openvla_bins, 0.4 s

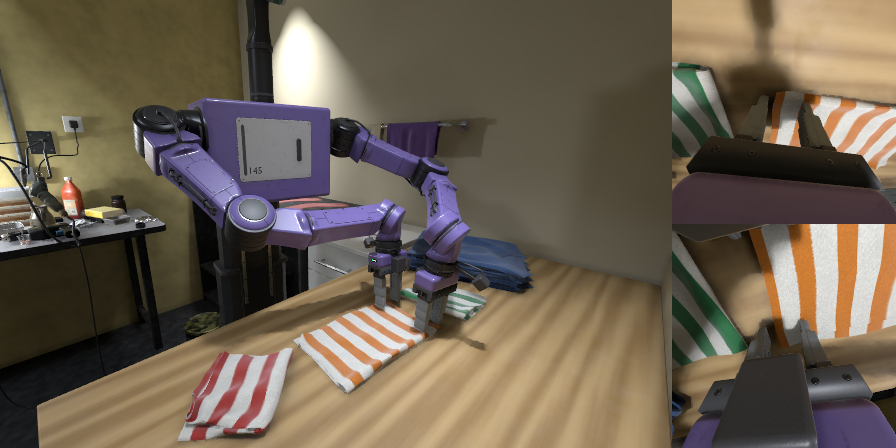R 134 191 784, 3 99 13, -80 10 -60, 44. L 209 218 688, -9 96 28, -79 10 -60, 44. Base. Camera 1230, 1 -97 -26

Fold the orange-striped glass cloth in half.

128 133 129 128 128 128 120 129 133 129 129 128 128 119 128 128 128
